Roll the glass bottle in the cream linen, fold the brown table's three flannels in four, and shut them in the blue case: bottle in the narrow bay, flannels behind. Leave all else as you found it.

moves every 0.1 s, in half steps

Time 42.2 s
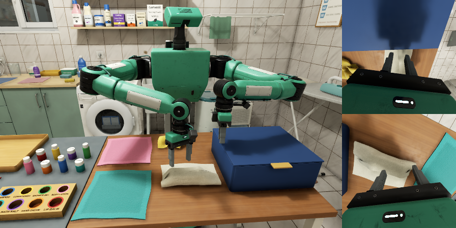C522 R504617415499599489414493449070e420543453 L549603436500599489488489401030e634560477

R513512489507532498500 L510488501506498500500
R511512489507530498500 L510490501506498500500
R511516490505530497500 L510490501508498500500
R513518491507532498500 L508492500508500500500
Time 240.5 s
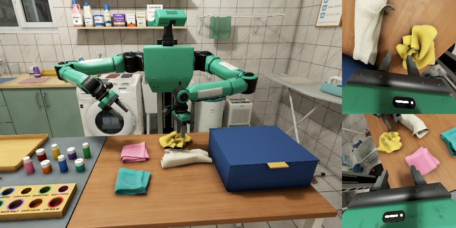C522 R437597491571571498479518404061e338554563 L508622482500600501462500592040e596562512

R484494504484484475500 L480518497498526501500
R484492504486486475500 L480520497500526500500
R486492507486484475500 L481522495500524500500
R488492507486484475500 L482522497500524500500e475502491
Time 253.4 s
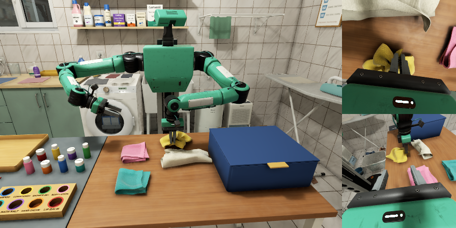C522 R431595493591542504504500400061e336557571 L498631484500600500400500496005e587575512

L508412508
L512412509
L516414510
L517416513
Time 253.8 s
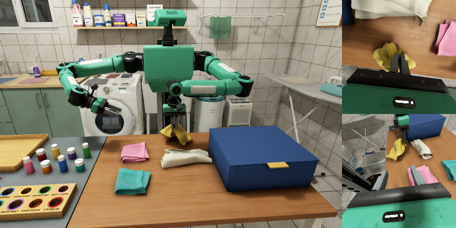C522 R431595493591542504504500400061e336557571 L501612486500600500400500495005e590566511

L517416513
L518416511
L518416511
L518414511e513436499
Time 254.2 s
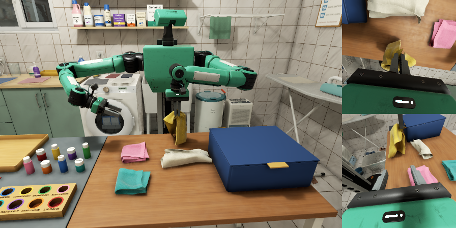C522 R431595493591542504504500400061e336557571 L504593489500600500400500496005e594556511

Re502496492 L516412510e515422500
L514412508e508432502
Re501498498 L512414507499498502500e510420509
R501500502 L512416507e510424511
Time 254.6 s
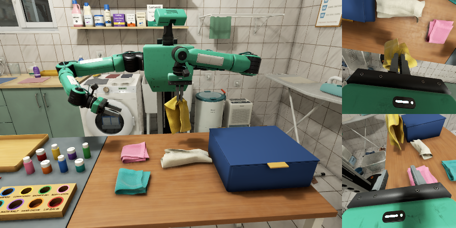C522 R431596493591542504504500400061e336555571 L507574490500600499400500495005e596539512

L512412507e507428514
L511414505e504424516
L509434505
L507456504
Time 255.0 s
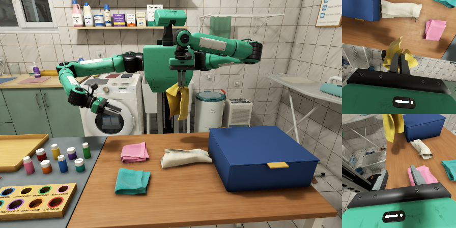C522 R431595493591542504504500400061e336556571 L509558491500600500400500495005e598524515

L506478502
hold
L501498502
hold
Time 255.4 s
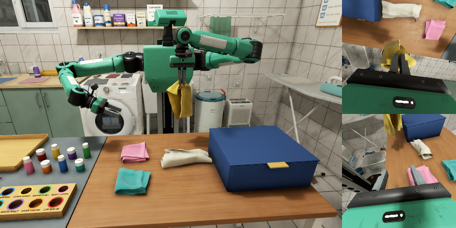C522 R431595493591542504504500400061e336556571 L509556491500600500400500495005e597523515

hold
hold
hold
hold
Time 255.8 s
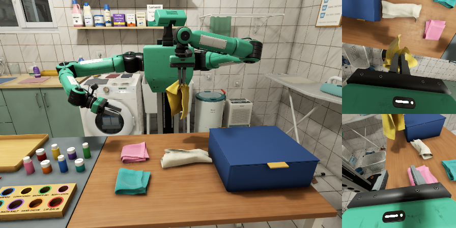C522 R431595493591542504504500400061e336556571 L509556491500600500400500495005e597523515

hold
hold
hold
hold
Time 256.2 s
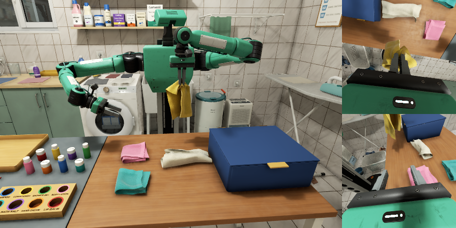C522 R431595493591542504504500400061e336556571 L509556491500600500400500495005e597523515

hold
hold
hold
hold
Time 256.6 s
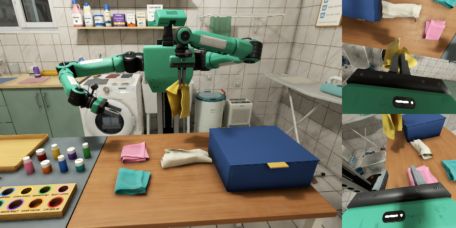C522 R431595493591542504504500400061e336556571 L509556491500600500400500495005e597523515

hold
hold
hold
hold
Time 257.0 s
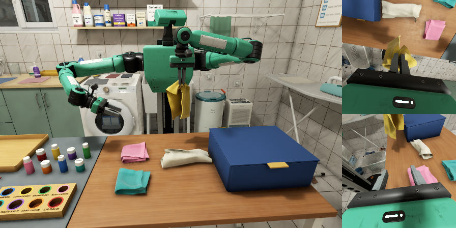C522 R431595493591542504504500400061e336556571 L509556491500600500400500495005e597523515

hold
hold
hold
hold
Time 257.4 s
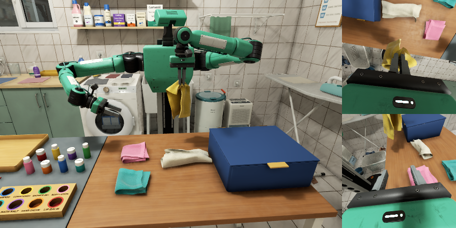C522 R431595493591542504504500400061e336556571 L509556491500600500400500495005e597523515

hold
hold
hold
hold
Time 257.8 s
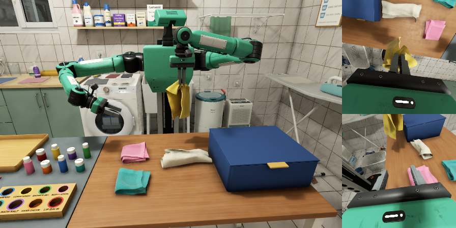C522 R431595493591542504504500400061e336556571 L509556491500600500400500495005e597523515

hold
hold
hold
hold
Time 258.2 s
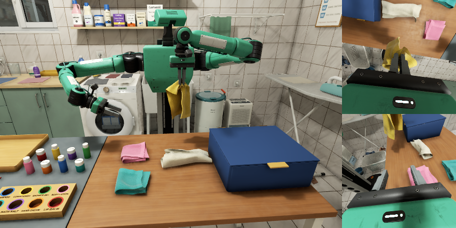C522 R431595493591542504504500400061e336556571 L509556491500600500400500495005e597523515

hold
hold
hold
hold
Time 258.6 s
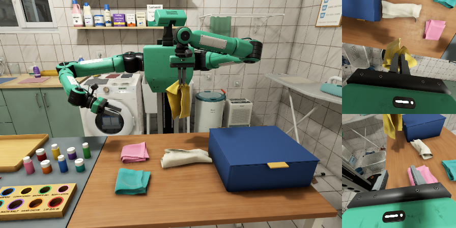C522 R431595493591542504504500400061e336556571 L509556491500600500400500495005e597523515

hold
hold
R505498503
R519496505500500494500
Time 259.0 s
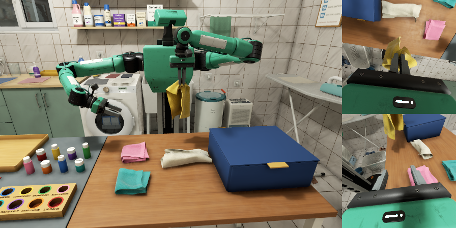C522 R431595493591541504504500400061e336556571 L509556491500600500400500495005e597523515

R535494509500500485500
R550492514502500478500
R560490516501500471500
R564490515502500469500
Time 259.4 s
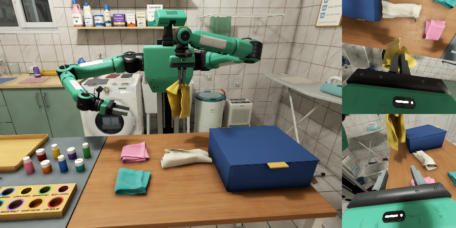C522 R443594496597524505505500400061e337560568 L509556491500600500400500495005e597523515

R564490515502500469500
R562490517501500471500
R560490516501502471500
R548492513500502477500
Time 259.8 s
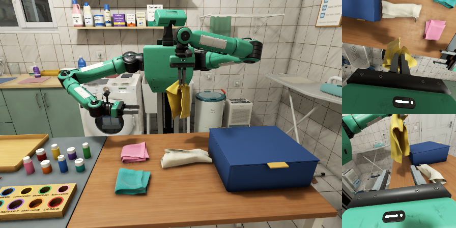C522 R456592498600502504504500400061e340568564 L509556491500600500400500495005e597523515

R534492511500500484500
R517494507e507508488
hold
hold
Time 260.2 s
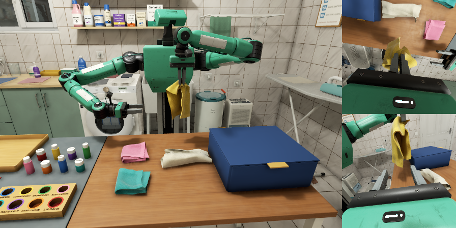C522 R459592499600497504505500400061e341571562 L509556491500600500400500495005e597523515

hold
hold
L503498503
hold
hold
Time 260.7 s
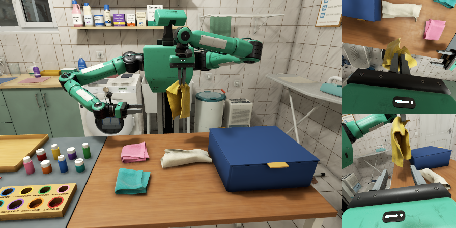C522 R459592499600497504504500400061e341571562 L509556491500600500400500495005e598523515

hold
hold
hold
R520502495499498502493
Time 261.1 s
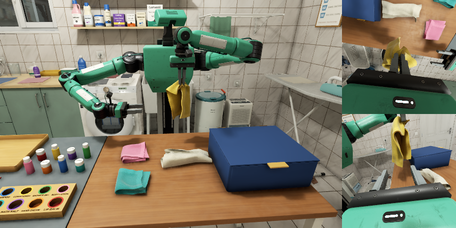C522 R459592499600497505505500400061e341571562 L509556491500600500400500495005e598523515

R540504488499494504500
R559504481498492506493
R570506477498492508494
R573508476497492510500
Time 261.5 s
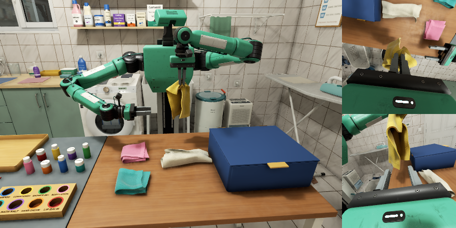C522 R472593494599502511511500401048e348575551 L509556491500600500400500495005e598523515

R572508478497492510500e548506428
R572508478499492510500
R571506476499492510500
R570506477497492510500
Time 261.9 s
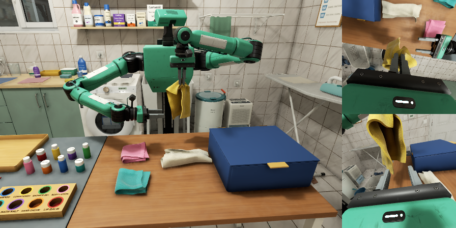C522 R488595488598509517517500402048e359576536 L509556491500600500400500495005e597523515

R570506477498492508500
R556506484498494506500
R538502490498496506500
R518500496
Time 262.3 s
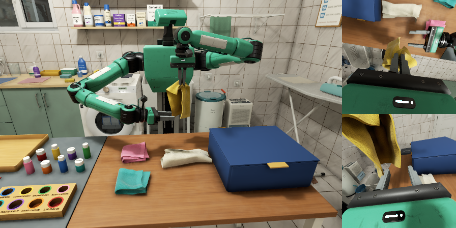C522 R499597485597514522522500402048e369577525 L510556491500600500400500495005e598523515

hold
R499500502
hold
hold
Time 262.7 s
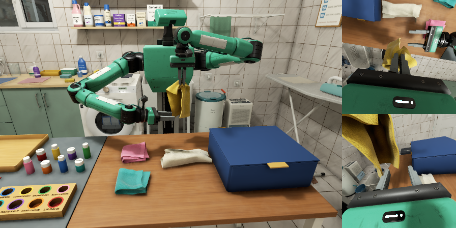C522 R499597484597514521522500402048e370577525 L509556491500600500400500495005e598523515

hold
hold
hold
R511498505500498500500
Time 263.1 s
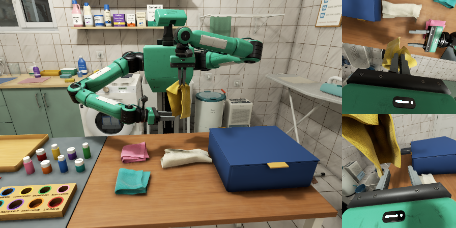C522 R499597485597514521522500402048e370577525 L509556491500600500400500495005e598523515

R523498508500496500500
R532500511499494502500e525496478
R538502512499494502500e530496475
R541500515499494502500
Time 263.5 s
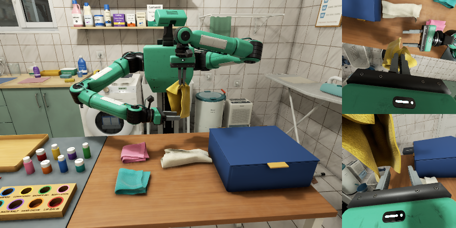C522 R506597487595515526526500403048e375576521 L510556491500600500400500495005e598523515

R538500514499496502500
R530500510499496502500
R521500508
R511500505500498500500
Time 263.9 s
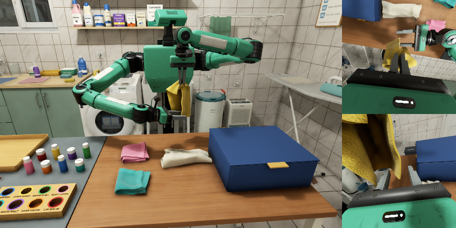C522 R512598488595516528529500404048e379576517 L510556491500600500400500495005e598523515

hold
R499498502
hold
hold
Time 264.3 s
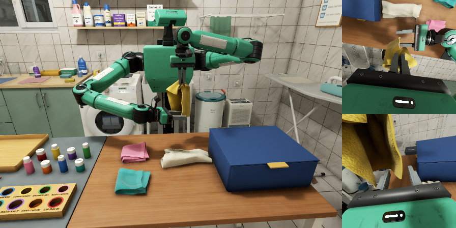C522 R512598488595516529529500404048e380577517 L509556491500600500400500495005e598523515

hold
R499498502
hold
hold
R499498502500500500493
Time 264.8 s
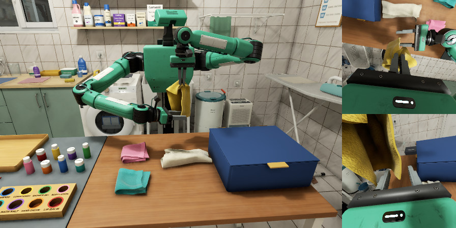C522 R512598488595516529529500404048e380577517 L510556491500600500400500495005e598523515

hold
R499500502500500500493
R501500502500500500493
R501498502500500500493
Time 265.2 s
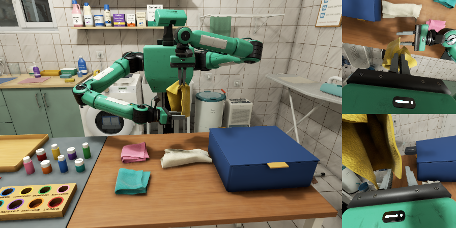C522 R512598488595515529529500404034e380577517 L510556491500600500400500495005e598523515

R501498502500500500493
R499498502500500500493
R499498502500500500493
R499498502500500500493
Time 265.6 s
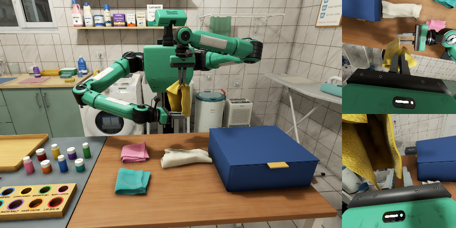C522 R512598488595515529529500404020e380577517 L510556491500600500400500495005e598523515

R501498502500500500493
R501498502500500500494
R501498502500500500495
hold
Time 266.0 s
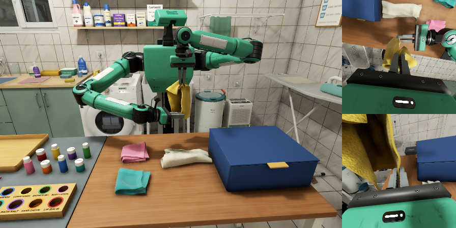C522 R512598488595515529529500404006e380577517 L510556491500600500400500495005e598523515

R499498502500500500497
hold
hold
hold
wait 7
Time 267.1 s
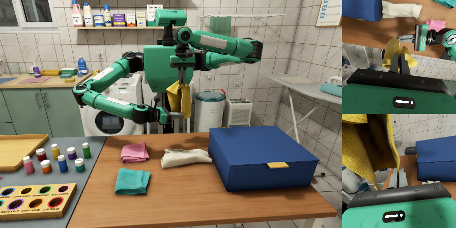C522 R512598488595515529529501404003e380577517 L510556491500600500400500495005e598523515

R493496504499502504500 L509500505499508504500
R482492506497504510500 L521502506498516508500
R475488508494504513500 L531504508497522512500
R471486509494504513500 L535506509496526514500
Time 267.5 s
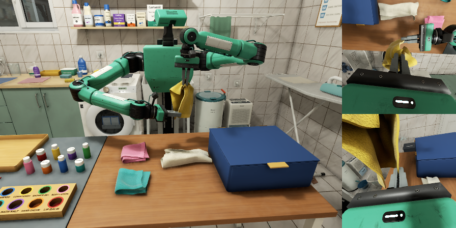C522 R508596489594523525526500403003e376572518 L514557492493600498401494509005e604526517

R469486508496506515500 L535508509496528515500
R469482506496506515500 L533508509496528515500
R471482507496504515500 L528508510496528514500
R473482507496504515500e482446506 L525508509494530513500
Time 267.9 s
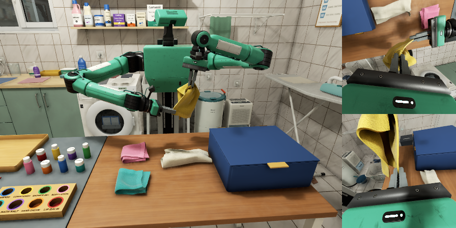C522 R501593490592534521522500402003e369561520 L521560494482598498406484530005e614533523

R476480506496506515500e484444506 L521512508494530513500
R478480506496506515500e486448507 L516512509496528514500
R478478506498506516500e488450507 L511514507493526517500
R478476506498504514500e487448509 L507514506488524520500
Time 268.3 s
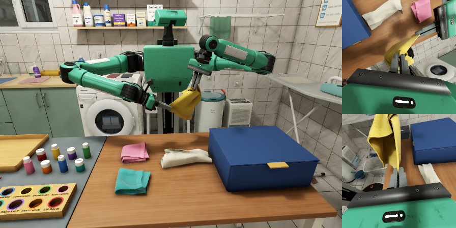C522 R496588491588545516517500402003e365549522 L524563495470596498417475550005e622540528

R480474507498504514500 L505514505487522519500
R480476507498504514500 L505516505487522519500
R480474507498504514500 L505520505486522521500
R480472505498504514500 L505522505486520521500
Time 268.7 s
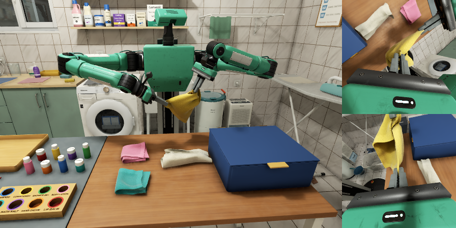C522 R491583492583554512514500401003e363537525 L525567495456589495431470566005e629547534

R482470506498504516500 L502522507486520521500
R481468507498504516500 L502522507486522521500
R484468506496504514500 L502522507487522519500
R486470507498504514500 L500522506487520519500
